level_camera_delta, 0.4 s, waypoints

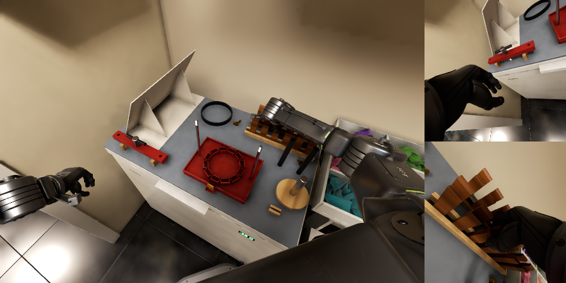R 279 615 537, 21 97 -11, 48 0 88, 17, tips 13 24 104, 20 54 105, 5 53 105, -8 34 55, -17 33 50. L -363 528 232, 0 100 0, 11 0 -99, 14, tips 12 -26 104, 20 -53 105, 6 -53 106, -9 -33 56, -18 -33 50. Base. Head -17 52. Camera 721, 0 79 61, 100 0 0

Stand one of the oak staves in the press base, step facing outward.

R500500500500500500489t500503500i500492500m500494500r500500500l499499501 L501500500500500500501t500501501m500500500r500500500l499500499 B500500500 E501500
